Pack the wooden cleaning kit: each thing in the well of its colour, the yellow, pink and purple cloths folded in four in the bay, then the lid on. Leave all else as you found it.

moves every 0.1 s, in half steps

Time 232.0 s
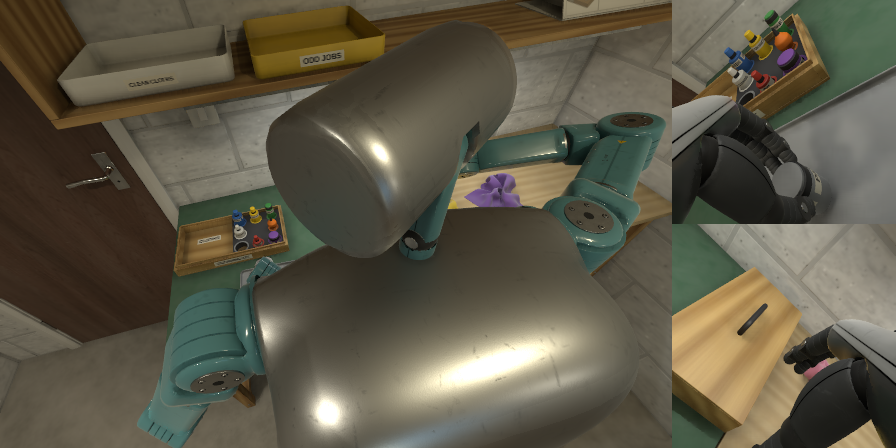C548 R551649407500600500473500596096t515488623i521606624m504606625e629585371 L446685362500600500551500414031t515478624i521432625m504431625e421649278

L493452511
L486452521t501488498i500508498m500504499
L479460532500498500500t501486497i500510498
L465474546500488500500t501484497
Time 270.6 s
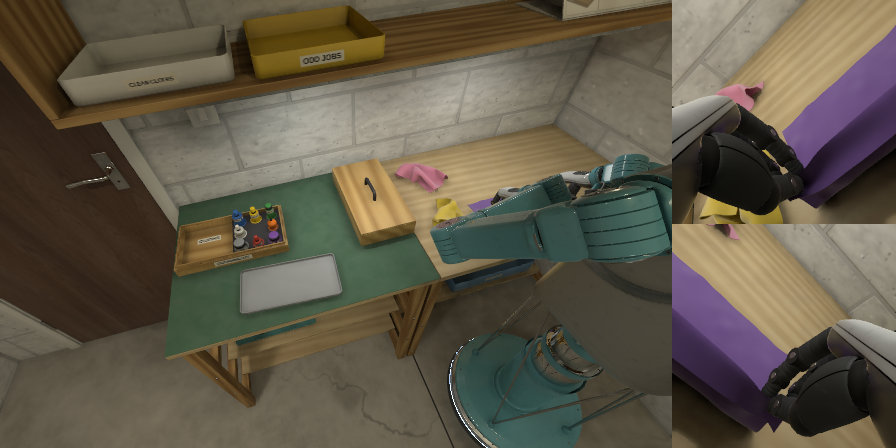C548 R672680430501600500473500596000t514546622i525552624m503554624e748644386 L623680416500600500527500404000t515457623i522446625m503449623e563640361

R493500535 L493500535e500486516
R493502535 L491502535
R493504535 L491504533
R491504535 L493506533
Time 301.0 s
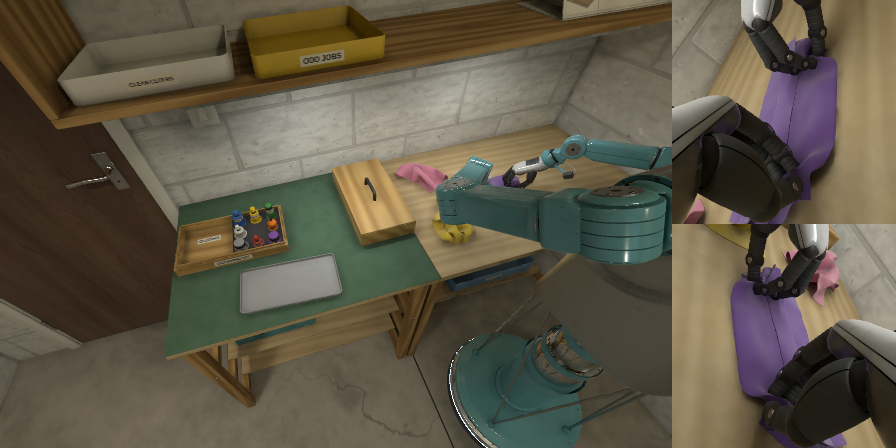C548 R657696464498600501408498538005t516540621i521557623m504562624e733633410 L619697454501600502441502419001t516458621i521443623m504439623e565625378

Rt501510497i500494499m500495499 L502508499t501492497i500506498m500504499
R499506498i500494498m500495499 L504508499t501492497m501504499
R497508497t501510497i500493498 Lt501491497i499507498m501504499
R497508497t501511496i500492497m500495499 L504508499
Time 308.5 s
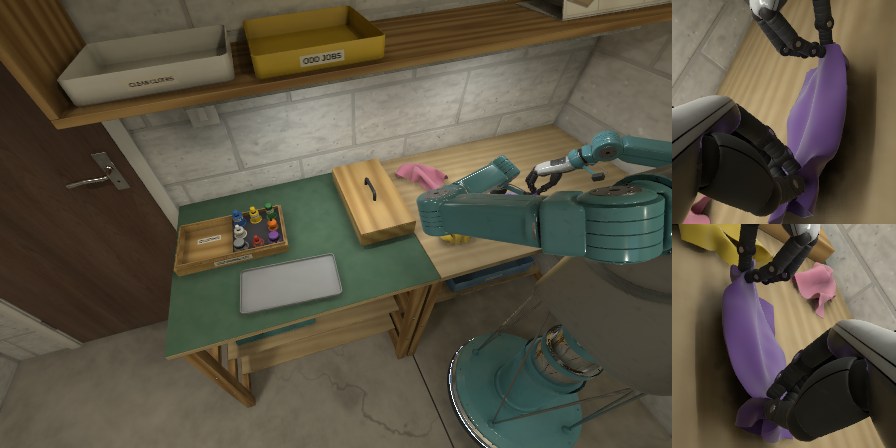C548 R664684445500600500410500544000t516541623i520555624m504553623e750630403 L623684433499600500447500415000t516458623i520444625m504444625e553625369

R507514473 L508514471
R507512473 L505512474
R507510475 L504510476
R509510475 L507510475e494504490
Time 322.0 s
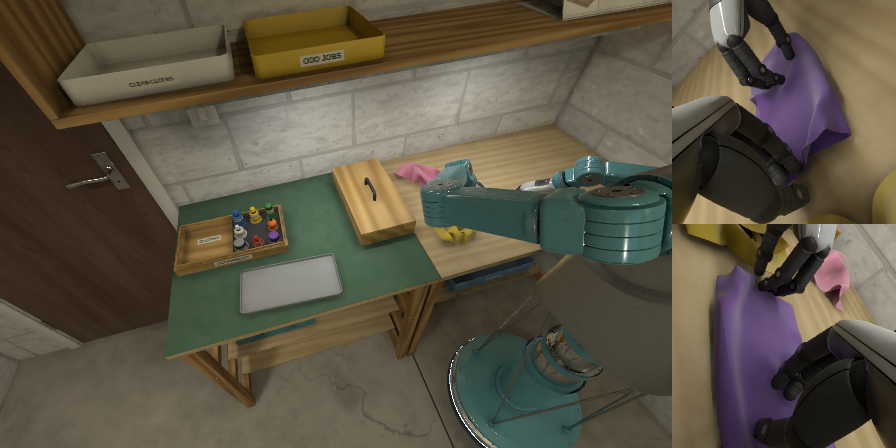C548 R653696436500600500417500556030t515524624i521569625m504569625e741641397 L611696437500600501406500466012t515467624i521440625m504440625e554622373

Rm501500500 L501502490i501499500
L503504490
L503504490
R500502500t499500500 L501502488
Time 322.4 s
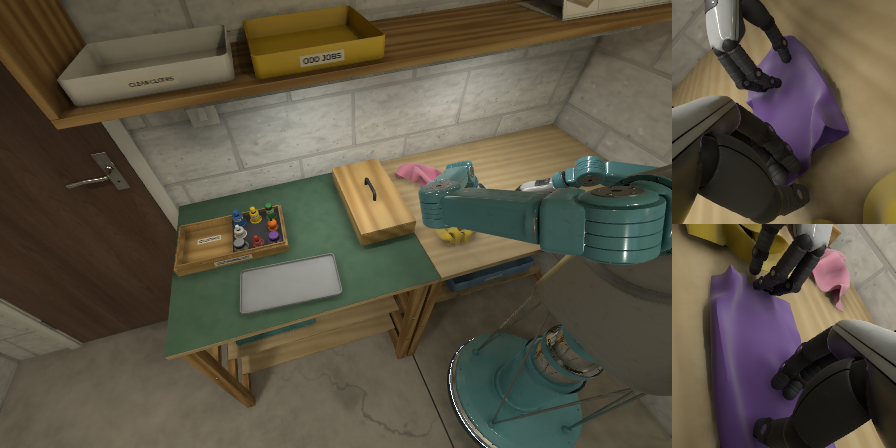C548 R653696436500600500417500556030t516524624i521569625m505569625e741641397 L611696435500600501406500466012t515467624i521440625m504440625e553622372

Rm499500500 L501502488i500499501m500499500
L503502490
L502504492
L502504494
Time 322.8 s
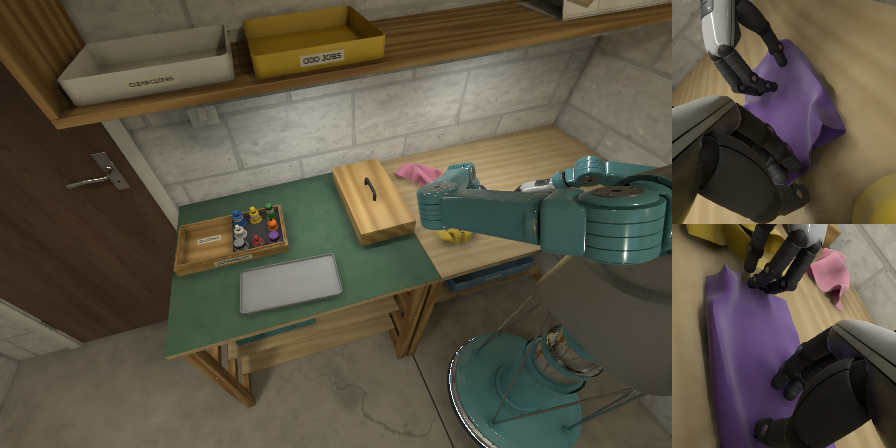C548 R653696436500600500417500556030t515524624i521569625m504569625e741641397 L612696433500600501406500466012t515467624i521440626m504440625e552622371

hold
hold
L500502500
R500496500i501501500 L501498498
R499490502 L501492498
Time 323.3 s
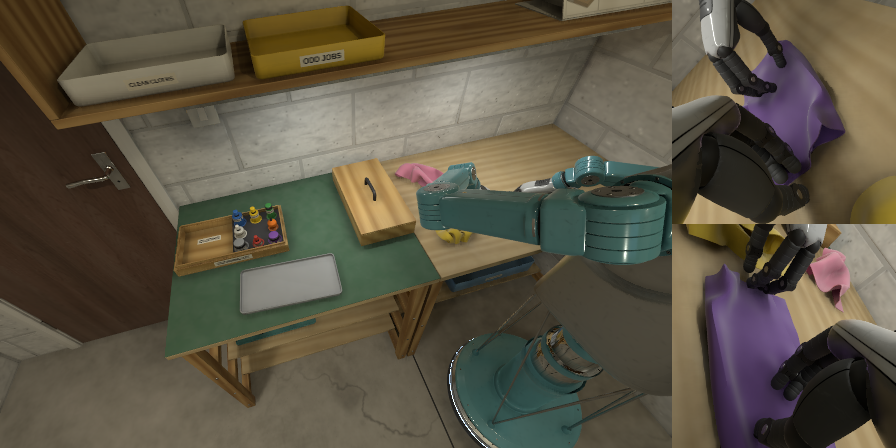C548 R653696436500600500417501556030t515524624i521569625m504569625e741641397 L612696432500600500406500466012t515467624i521440626m504439625e552622371

R499482502 L500482500i500499500
R503476503i500499500 L502476501t500503500i500497499m500497500
R515472506i499499500 L506474500t500509500i500492499m500492500
R530472510 L511476499t500514500i500487500m500486500
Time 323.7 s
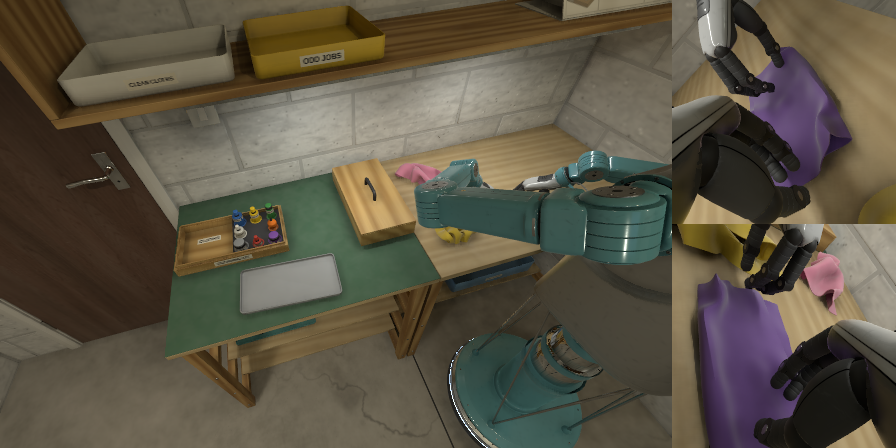C548 R654691437500600500417500556030t515524624i522569625m504569625e742639398 L612691432500600500406500466018t515470624i521436625m504436625e550620371

R543472511 L515480500500502500500t500517500i500483500m500484500
R552474514 L519482499t500518500i500482500m500483500
R554476514 L521482499498502499500t500516500i500484500m500484500
R554476514 L521482499t500511500
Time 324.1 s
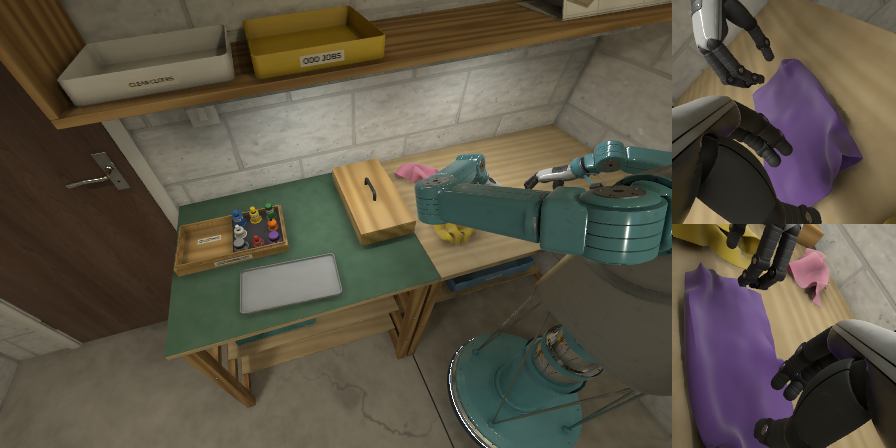C548 R665685440500600500417500556030t515524624i521569625m504569625e751633398 L616687432499600500405499467059t515490624i521415625m504416625e551618373

R554476514500502500500 L518482501500502500500
R554476514 L519484499
R554476514 L519484499500502500500
R554474514 L519484499
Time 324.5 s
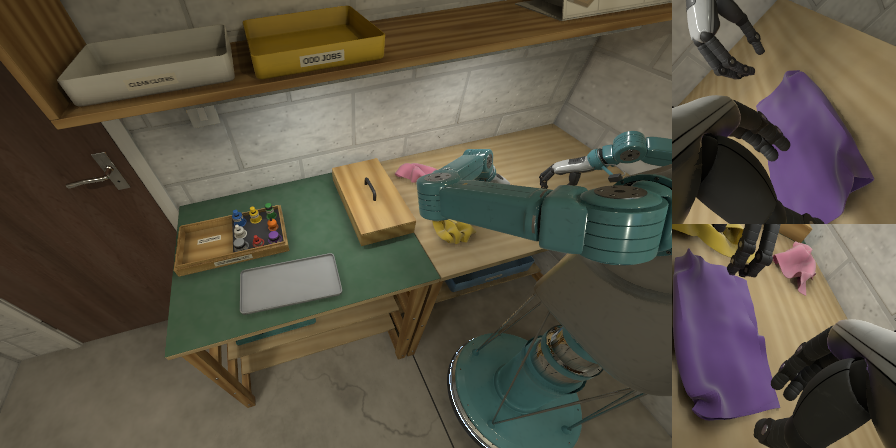C548 R677680443500600500418500557030t515524624i521569625m504569625e761625397 L620683432499600500405499469070t515496624i521411625m504411625e552617375

R552474514 L520482501
R550478513 L518484501500502500500
R538484512 L513488499
R523490506 L508492500
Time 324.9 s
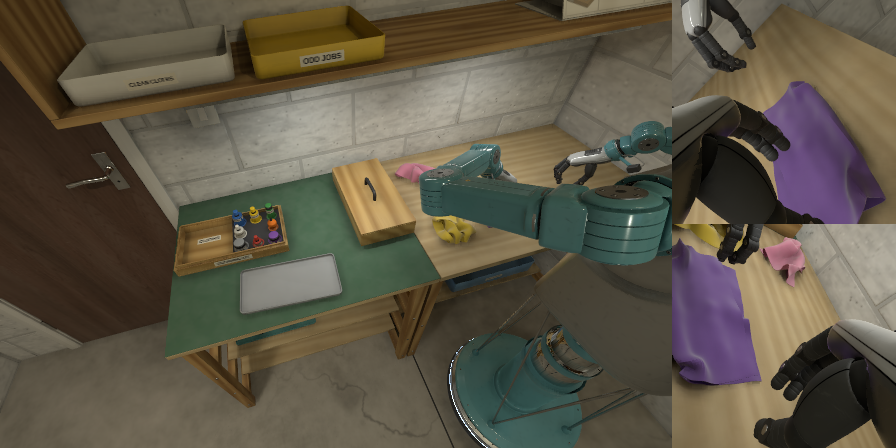C548 R687675446500600500418500557030t515524624i521569625m504569625e767618395 L624680432499600500405499470070t515496624i521411625m504411625e553616376

R510494503
hold
hold
L508504500501502498500t500496500i500503500m500503500
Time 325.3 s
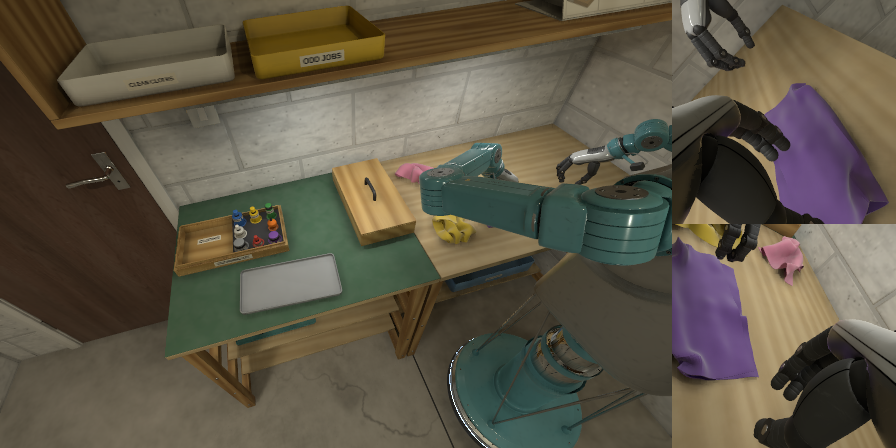C548 R688674446500600500418500557030t515524624i521569625m504569625e768617395 L624679432500600500405500470070t515496624i521411625m504411625e553615377

L518510503t500494500i500505500m500505500
L530514506501504498500t500494500m500505500e525504515
L535518509501506498500t500495500i500505500m500505500
L539518510501506498500i500502500m500501500
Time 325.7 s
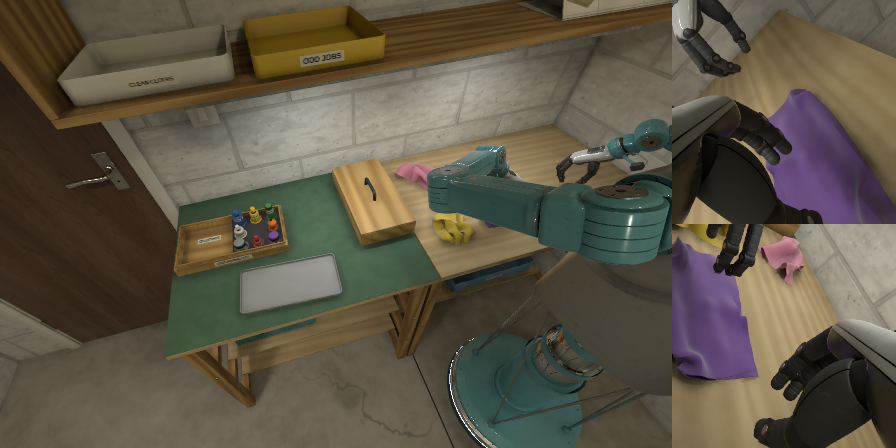C548 R688674446500600500418500557030t515524624i521569625m504569625e768617395 L631683434501600500404501473058t515489624i521417625m504417625e558617379

L539520508501506498500t500491500i500506500m500503500
L539518508501506498500t500498500i500501500m500501500
L539520508t500492500i500506500m500504500
L537520508501504498500t500503500i500499500m500501500
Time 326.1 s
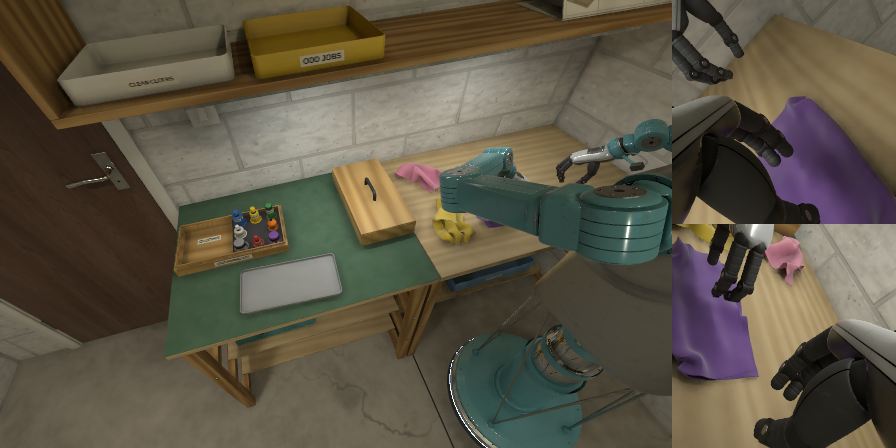C548 R688674446500600500418500557030t515524624i521569625m504569625e768617395 L640687436502600500403502477048t515483624i521421625m504419625e567620382

L535520507501506498500
L527520507
L517520505500502500500
L508518502
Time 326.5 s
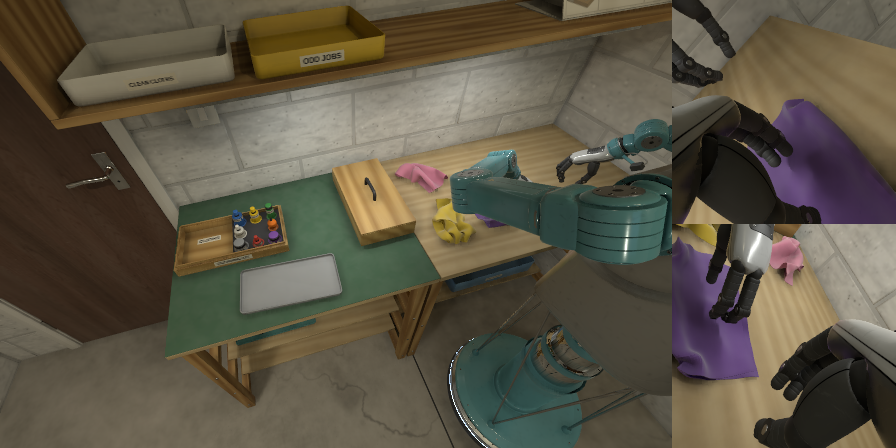C548 R688674446500600500418500557030t515524624i521569625m504569625e768617395 L645691437503600500402503479053t515487624i521419625m504419625e574623384

L504516501
L500516500
L500514500
L500512500
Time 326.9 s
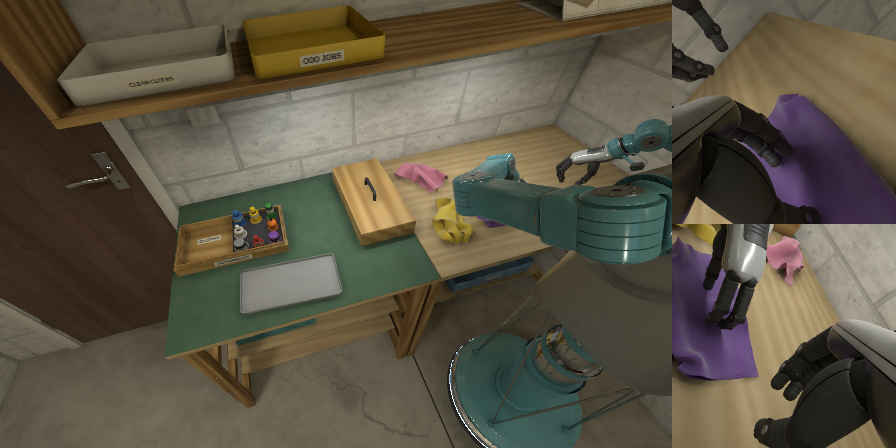C548 R688674446500600500418500557030t515524624i521569625m504569625e768617395 L645695437503600500402503479053t515487624i521419625m504419625e576625383

hold
L500502500
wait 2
L500502500
L500504500
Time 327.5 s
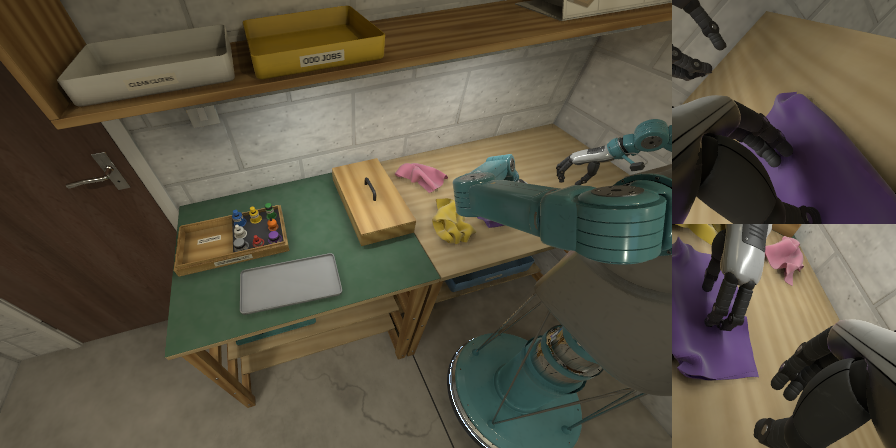C548 R688674446500600500418500557030t515524624i521569625m504569625e768617395 L645695437503600500402503479053t515487624i521419625m504419625e576625383

L502506501
L500506500
L500508500
hold
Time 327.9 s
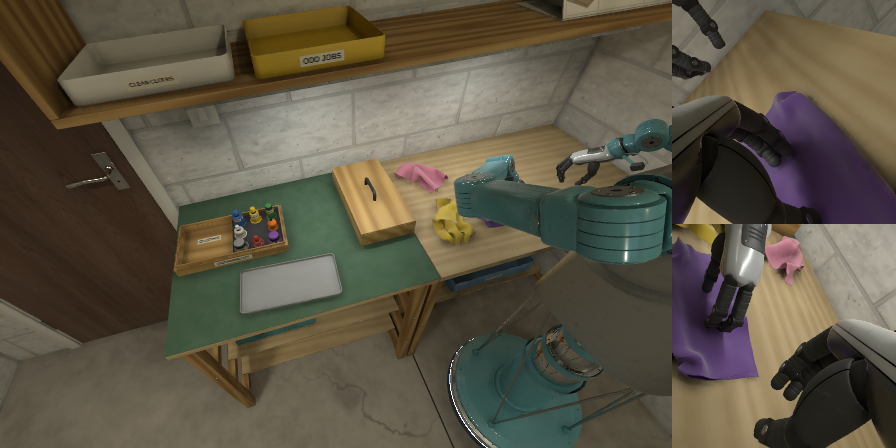C548 R688674446500600500418500557030t515524624i521569625m504569625e768617394 L645696437503600500402503479054t516488624i521419625m504419625e577626383

Lt500496500i500502500m500501500
Lt500490499i500506499m500503499
Lt500483498i499510499m500505499
L499506498t501482498i499510499m500506499
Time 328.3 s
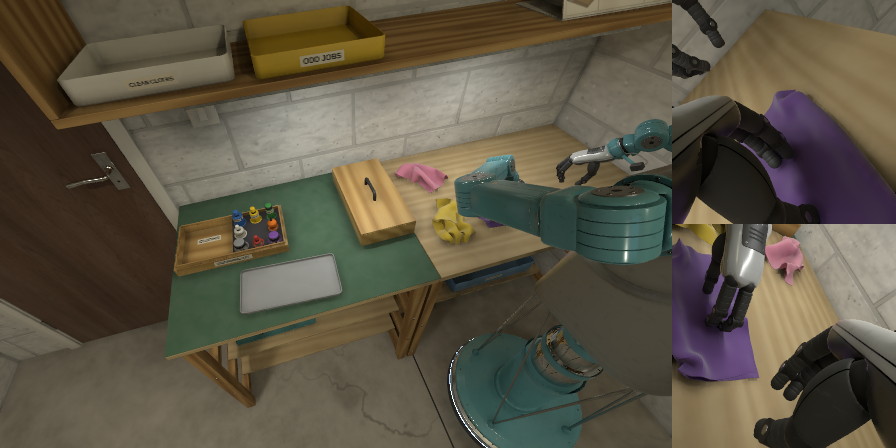C548 R688674446500600500418500557030t515524624i521569625m504569625e768617395 L645696437502600500402502479044t515482624i521424625m504422625e577625383

Lt501482497i500510499m500507499
Lt501491499m500506500
L498504499t500498500i500503500m500505500
L498506499t499503502
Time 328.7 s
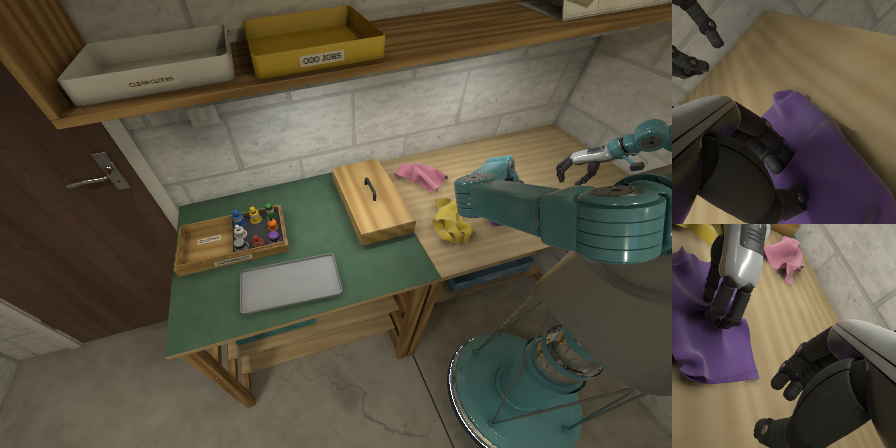C548 R688674446500600500418500557030t515524624i521569625m504569625e768617395 L645696437503600500402503479021t516467622i521433624m504429624e577626383

Lt499504502
Lt499505502i500499501m500502501
Li500498501m500501501
Lt499509502i500496501m500498501
Lt499511501i500494500m500496500
Lt499512501i500493500m500495500
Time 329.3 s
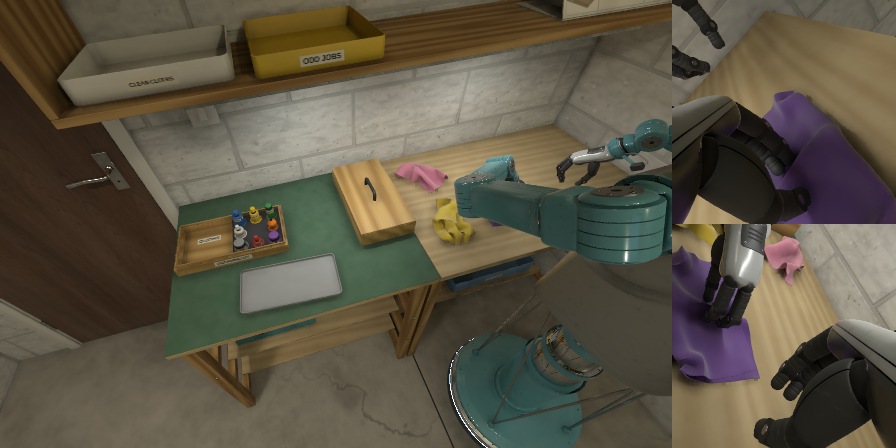C548 R688674446500600500418500557030t515524624i521569625m504569625e768617394 L645696437503600500402503479026t516471623i521431625m504429625e577626383

Lt500512501i501494500m500496500
Lt500512501m500497500
L496506499t500511501i500499500m500499500
Lt500511501
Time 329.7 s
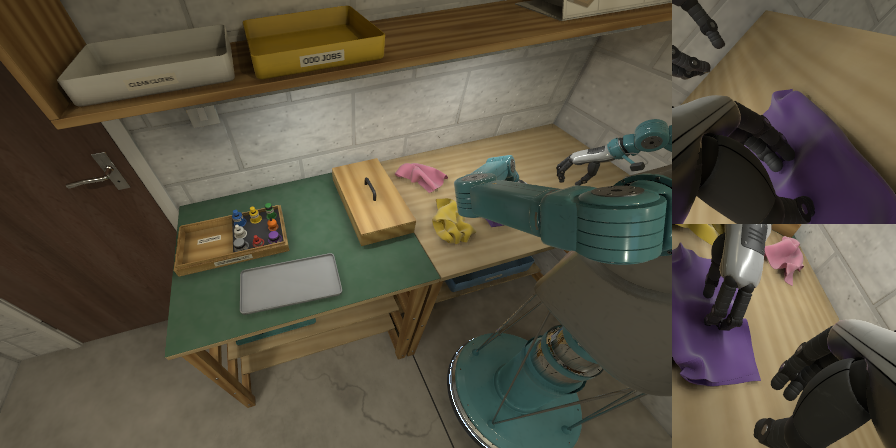C548 R688674446500600500418500557030t515524624i521569625m504569625e768617394 L645696437503600500402503479039t515479623i521425625m504425625e577626383

Lt500503501i500499500
Lt501492500i500504500m500502500
Lt502483498i500510499m500505499
Lt502476494i499514497m500507498
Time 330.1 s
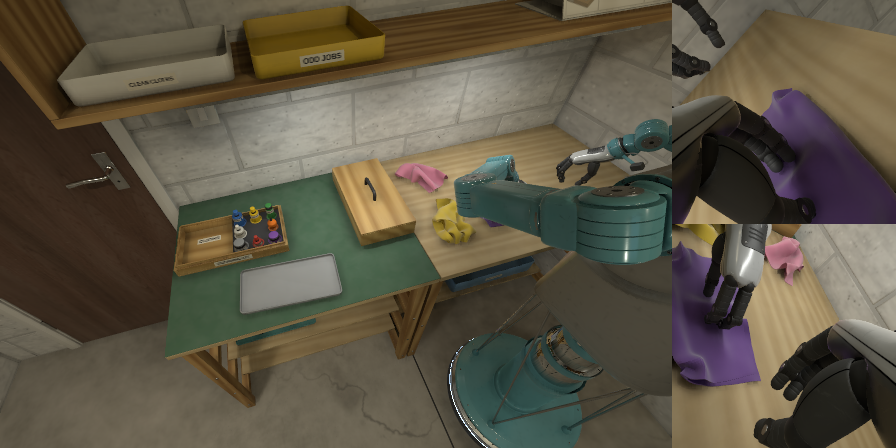C548 R688674446500600500418500557030t515524624i521569625m504569625e768617395 L645696437503600500402503479033t515476624i521429625m504427625e577626383

Lt502478494i499513497m500508498
Lt501488496m500506499
Lt500499501i500502500
L500504500t499505503i501499501m500501501
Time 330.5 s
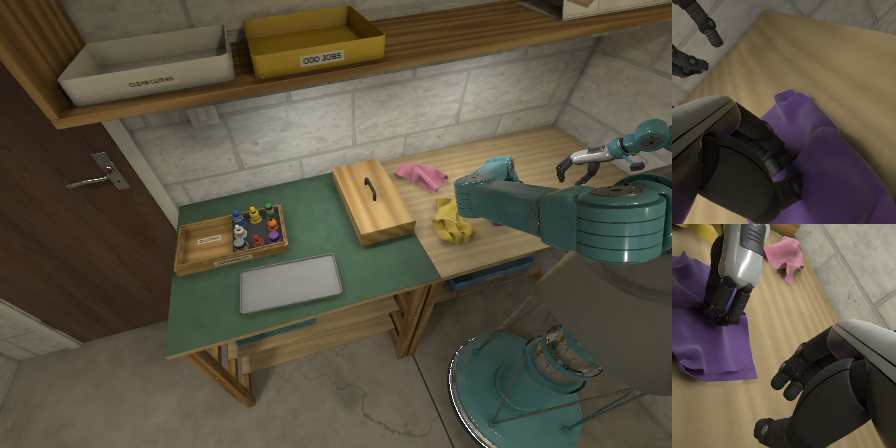C548 R688674446500600500418500557030t515524624i521569625m504569625e768617395 L645697437503600500402503479006t517458619i520439623m504435623e577626383

Lt499507504i501497502
L500506500t499508503m500500501
Lm500500501
Lt499506502i500497501m500500501
hold
Lt499508502i500496501m500498501
Lt499510502i500495501m500497501
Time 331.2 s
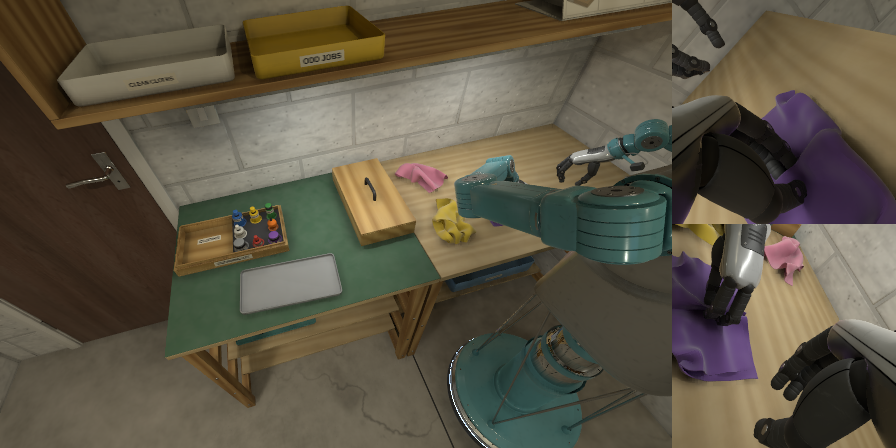C548 R688674446500600500418500557030t515524624i521569625m504569625e768617394 L645696437504600500402503479012t516464622i521437624m504435624e577626383

L496506499t499511502i500495501m500496501
Lt499512502i500495501
Lt500512502i500496501m500497501
Lt500504502i500498501m500499501
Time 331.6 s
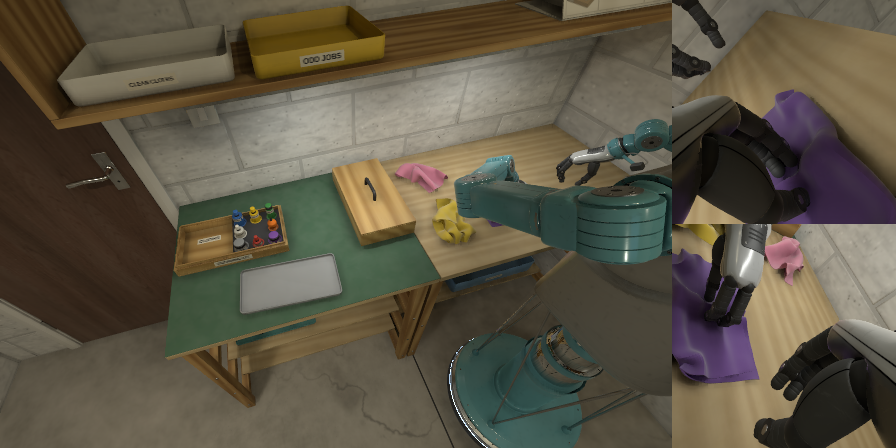C548 R688674446500600500418500557030t515524624i521569625m504569625e768617395 L645696437503600500402503479023t515470623i521432625m504432625e577626383

Lt501496500i500503500m500501500
Lt501489498i500507498m500504499
L499508498t501486496i500510497m500506498
L501506498t502483494i500512496m500507498
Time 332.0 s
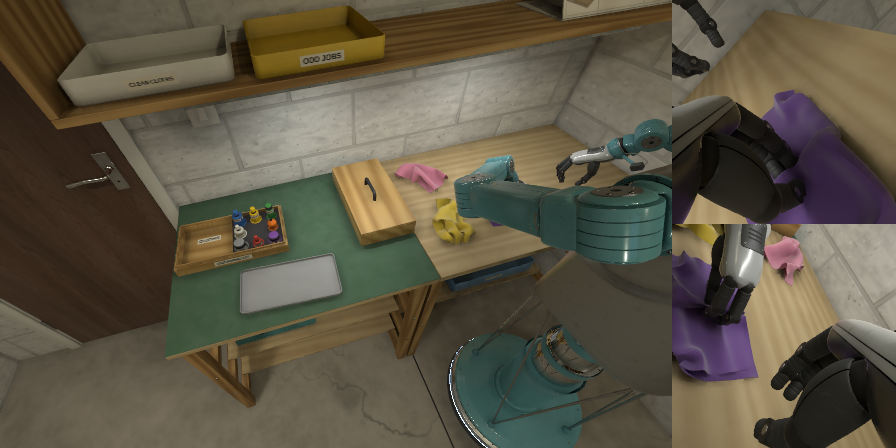C548 R688674446500600500418500557030t515524624i521569625m504569625e768617395 L645696437503600500402503479007t516460621i521440623m504436624e577626383

hold
Lt501489496i499507498m500504499
L500506500i499507498m500504499
Lt501489496i499508498m500504499
Lm500504499
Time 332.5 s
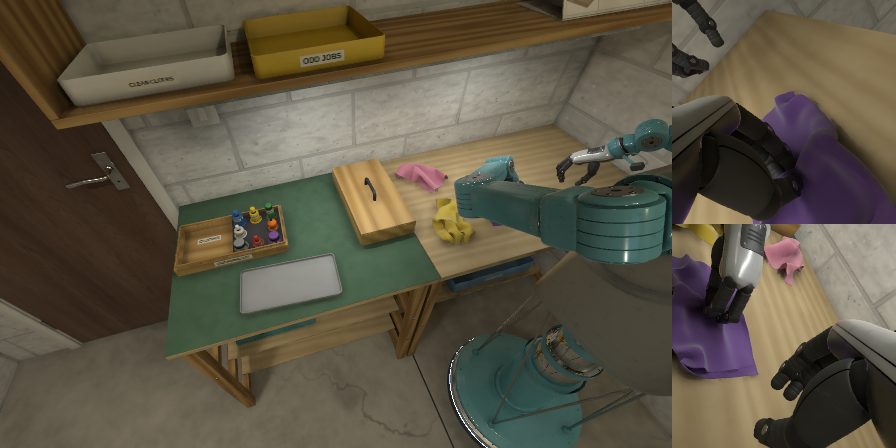C548 R688674446500600500418500557030t515524624i521569625m504569625e768617395 L645696437503600500402503479001t516457621i521442623m504440623e577626383

Lt501488496i500509497m500504499
hold
Lt501487495i500510497m500503499
Lm500504499
Li499511496
L499506498t501487494i499511496
Lt501486494
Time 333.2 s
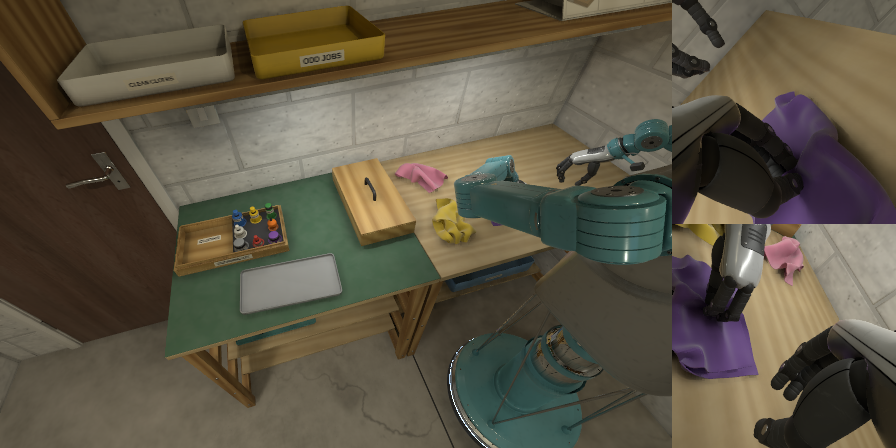C548 R688674446500600500418500557030t515524624i521569625m504569625e768617394 L645696437503600500402503479000t516456621i521442624m504443623e577626383

hold
hold
Li500512496
hold
Lm501504499
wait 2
L500500500
L498498499m500504498
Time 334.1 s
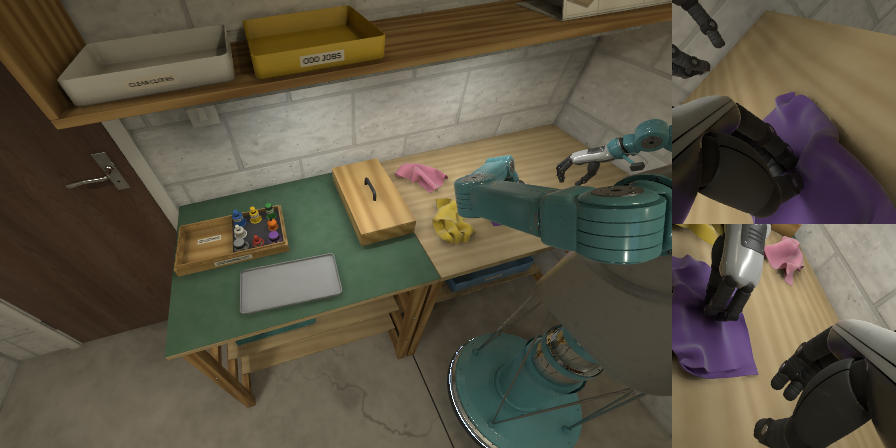C548 R688674446500600500418500557030t515524624i521569625m504569625e768617395 L645696437503600500402503479000t516456621i522442624m505443624e577626383

L498494499t501485494
L501486498
L501482498
L500480500i499513495m500504498
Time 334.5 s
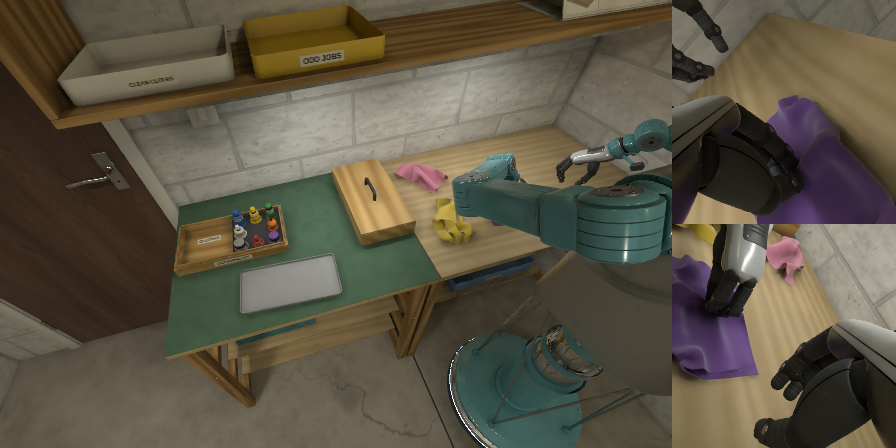C548 R688674446500600500418500557030t515524624i521569625m504569625e768617395 L645694437503600500402503479000t516456622i522442624m505444623e575625383

L499478502
L500474500t501485493
L498468499500498500500
L498464501
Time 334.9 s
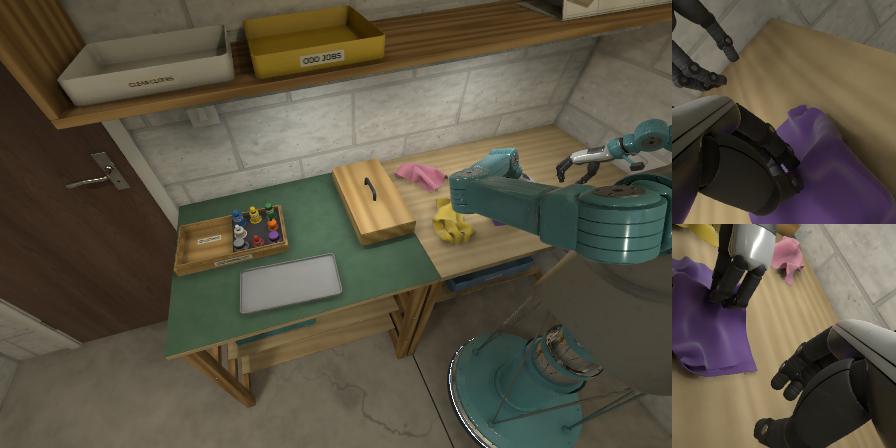C548 R688674446500600500418500557030t515524624i521569625m504569625e768617395 L645688437503600500402503479000t516456622i522442625m505444623e573622384

L498462501499498502500
L498462501499498502500
L498460501499498502500
L498460499499496502500
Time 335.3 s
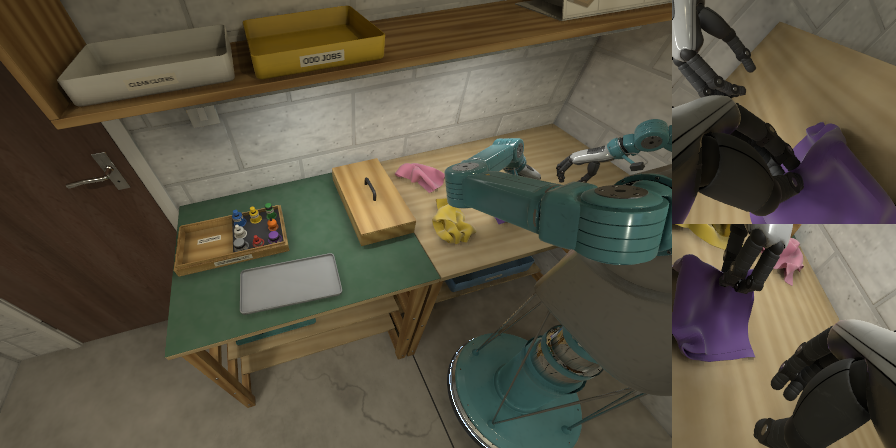C548 R688674446500600500418500557030t515524624i521569625m504569625e768617395 L644680437502600500403502477000t516456622i522442625m505444623e570618385

L498460499e485472508
L498462501
L498460501499498502500
L498460501499496502500
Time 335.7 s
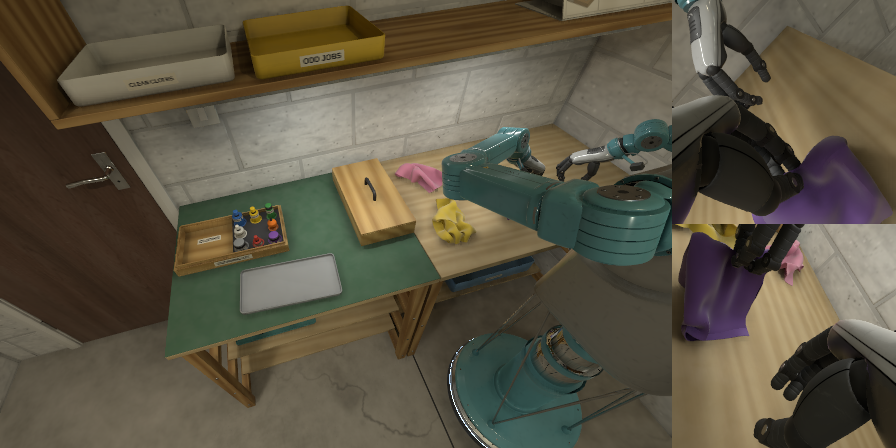C548 R688674446500600500418500557030t515524624i521569625m504569625e768617395 L643671437501600500403501475000t516456622i522442625m505444623e567613386

L498460499
L498462501500498500500
L498474501
L500484500
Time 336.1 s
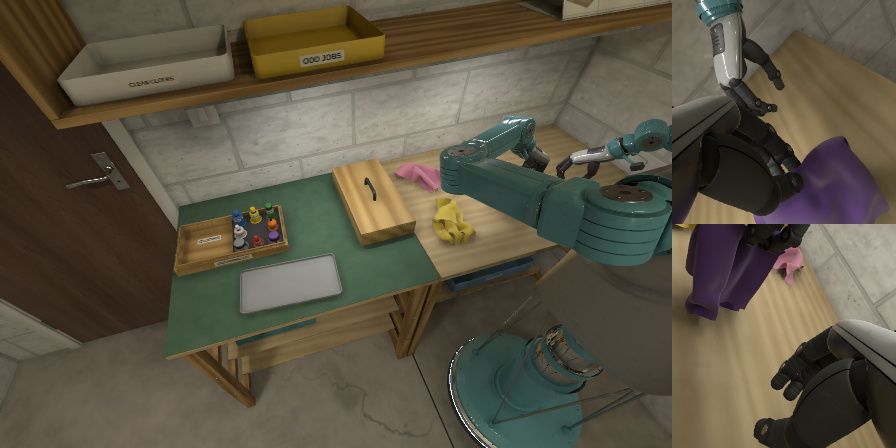C548 R688674446500600500418500557030t515524624i521569625m504569625e768617395 L643663437500600500404500474000t516456622i522442625m505444623e565609387

L500492500
L500498500
hold
hold
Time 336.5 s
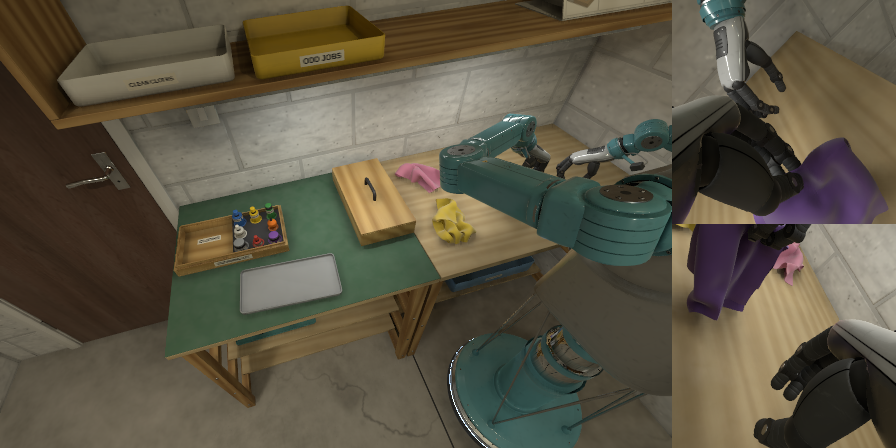C548 R688674446500600500418500557030t515524624i521569625m504569625e768617395 L643662437500600500404500474000t516456622i522442625m505444623e565609387

hold
hold
hold
hold
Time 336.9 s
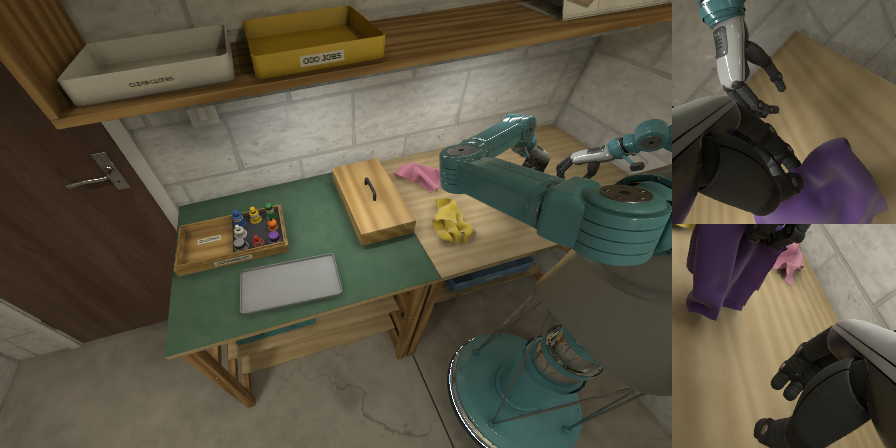C548 R688674446500600500418500557030t515524624i521569625m504569625e768617395 L643662437500600500404500474000t516456622i522442624m505444623e565609387

hold
hold
hold
hold
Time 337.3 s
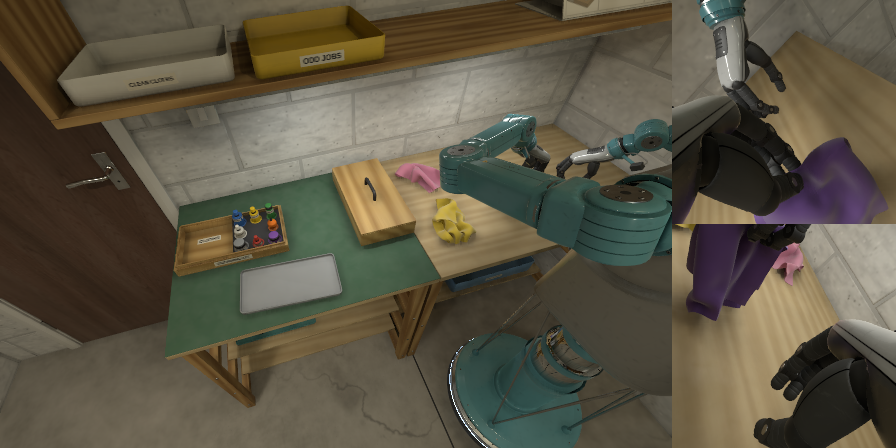C548 R688674446500600500418500557030t515524624i521569625m504569625e768617395 L643662437500600500404500474000t516456622i522442625m505444623e565609387

hold
hold
hold
hold
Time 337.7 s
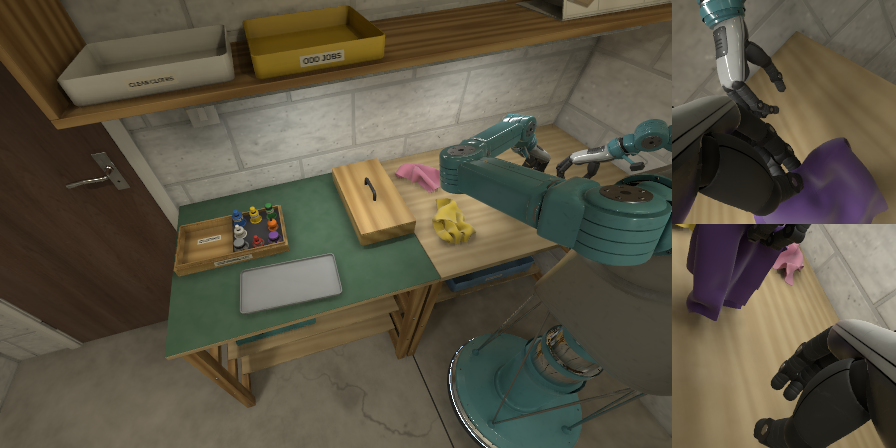C548 R688674446500600500418500557030t515524624i521569625m504569625e768617395 L643662437500600500404500474000t516456622i522442624m505444623e565609387

hold
L497500503500492500500
L494500509500484500500
L491502512500476500500
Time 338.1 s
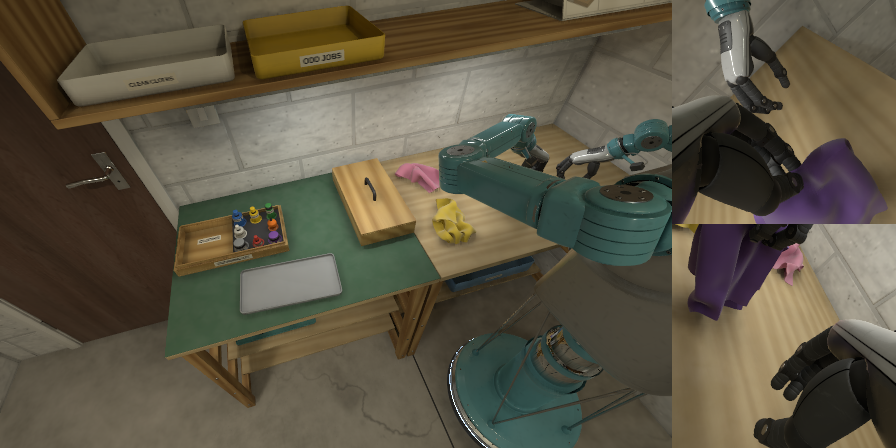C548 R688674446500600500418500557030t515524624i521569625m504569625e768617395 L642663438500600500405500468000t516456622i522442624m505444623e565609387

L490502516500470500500
L489502518500466500500
L487502517500466500500
L487502517500466500500e494492498
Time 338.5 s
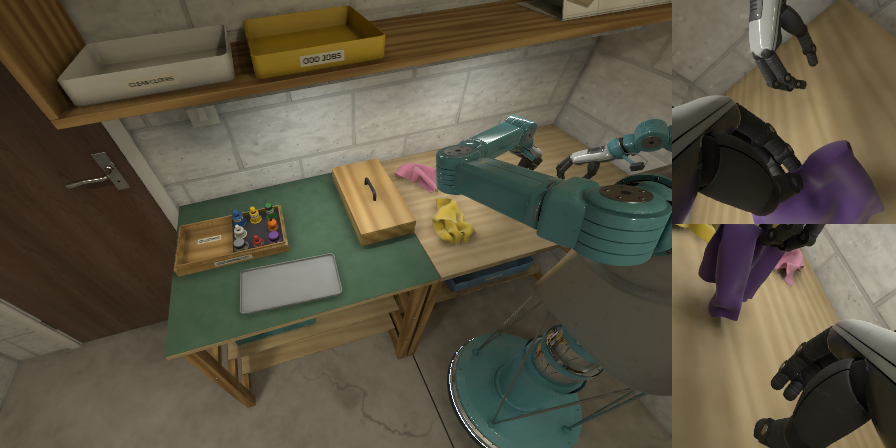C548 R688674446500600500418500557030t515524624i521569625m504569625e768617395 L640663442500600500416500446000t516456622i522442624m505444623e563608386

L487504517500466500500
L489502518502466501500
L489504518500466500500
L487502517500466500500
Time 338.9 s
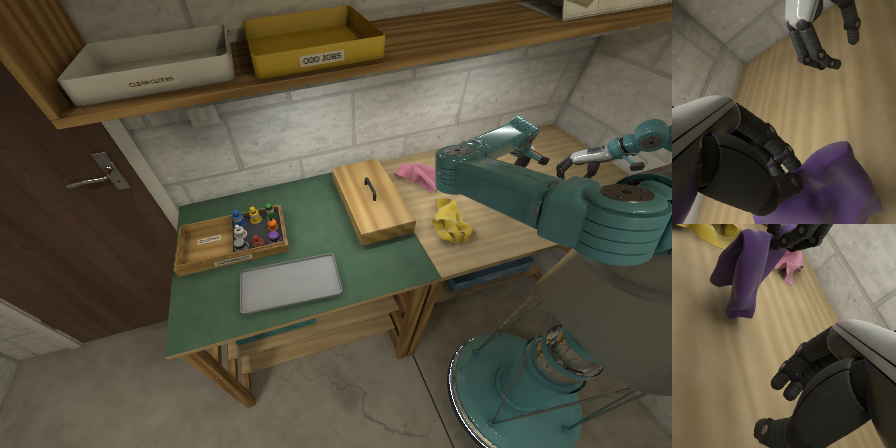C548 R688674446500600500418500557030t515524624i521569625m504569625e768616394 L637664446500600500432500427000t516456622i522443624m504444623e562608386

L487502517500466500500
L489502518499466502500
L489502518499468502500
L489502518502468501500
